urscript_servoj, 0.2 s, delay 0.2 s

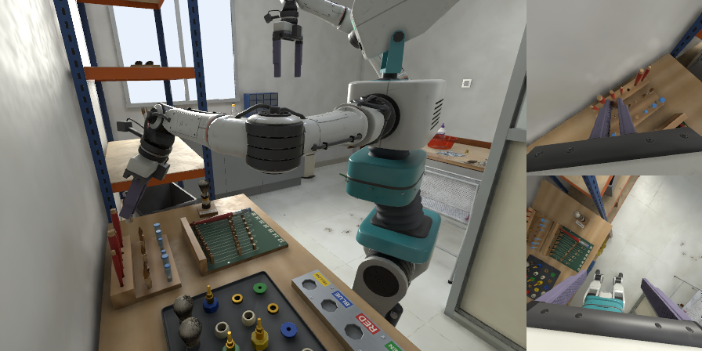R joints 146 -4 -123 44 152 -111 42, 440 -28 1338, 0 0 -100, 0 -100 0, 128. L joints 104 87 -102 93 69 -71 48, 489 621 1015, 40 32 -86, 63 -78 0, 15. Torso joints 398. Base. Camera -148 869 1316, 59 -73 -34, -78 -62 -2
servoj([2.5534, -0.0645, -2.1499, 0.7672, 2.6588, -1.9342, 0.7346]) # right
rq_move(0) # right
servoj([1.8201, 1.5168, -1.7847, 1.6181, 1.2017, -1.2321, 0.8423]) # left
rq_move(225) # left
set_torso([0.398])
set_base([0.000, 0.000, 0.0000])

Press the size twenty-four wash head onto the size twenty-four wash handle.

servoj([2.5552, -0.0630, -2.1498, 0.7706, 2.6585, -1.9326, 0.7352]) # right
servoj([1.8304, 1.5177, -1.7373, 1.4682, 1.2588, -1.2426, 0.6622]) # left
rq_move(255) # left
set_base([0.000, 0.000, -0.0005])
